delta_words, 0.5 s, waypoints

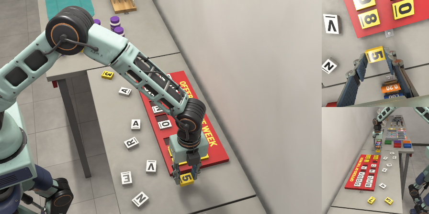R 79 943 584, 1 100 0, 96 -1 29, 43. Base. Camera 1007, 0 73 68, 100 0 0

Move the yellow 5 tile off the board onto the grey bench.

R right 2 down 14 near 8 tipaway 0 close 9 B500500500
